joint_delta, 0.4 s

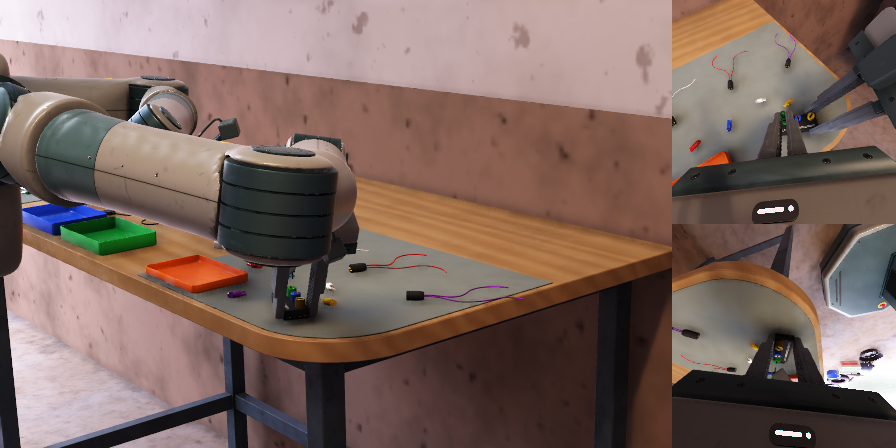R joints -25 88 17 139 91 -55 -16, 408 -318 862, 25 47 -85, -88 47 0, 35. L joints 84 -14 -92 116 -137 98 96, 435 -262 901, 57 -34 -75, -50 -86 1, 9. Torso joints 614. Camera -520 -1438 1333, 65 72 -24, 74 -67 -3

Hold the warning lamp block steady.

R498507494504489512519466 L500500500500500500500491
